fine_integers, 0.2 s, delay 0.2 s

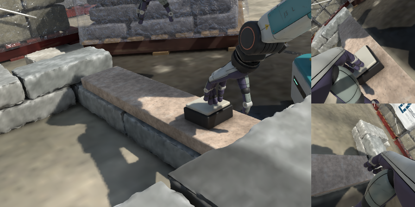R 589 -207 373, 0 0 -100, 100 0 0, 93, tips 15 -10 122, 21 103 119, 4 105 123, -13 105 119, -28 101 98. L 344 197 218, 0 0 -100, -70 71 0, 79, tips 15 0 122, 21 -94 122, 4 -95 123, -13 -95 119, -28 -94 102. Camera 370 986 607, 19 -88 -42, -98 -15 -13
58887,-20722,37275,-22203,-22198,34,9310,1483,-972,12204,2128,10339,11906,394,10508,12291,-1256,10537,11946,-2838,10149,9843,34392,19669,21765,-11875,29045,20,7935,1506,-16,12223,2069,-9399,12163,384,-9502,12256,-1280,-9546,11902,-2844,-9444,10171

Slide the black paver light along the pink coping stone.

58891,-20731,37280,-22204,-22198,34,9310,1481,-970,12205,2128,10337,11907,393,10506,12291,-1256,10535,11947,-2838,10148,9844,37348,17878,23420,-12008,28987,31,9310,1510,1084,12093,2123,-10468,11838,383,-10598,12201,-1281,-10591,11863,-2849,-10220,9828
